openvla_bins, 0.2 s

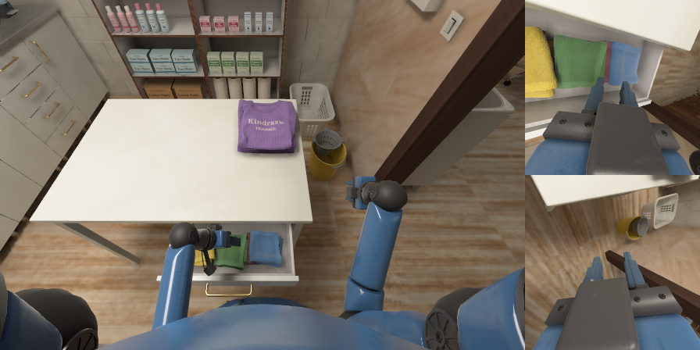R 299 53 746, 0 1 100, 0 -100 1, 40. L -105 239 775, 48 33 81, 87 -24 -43, 32. Base. Head 0 55. Camera 1598, 0 -57 -82

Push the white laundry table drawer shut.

128 128 128 128 128 128 110 110 139 116 143 108 135 86 128 128 128 128 128
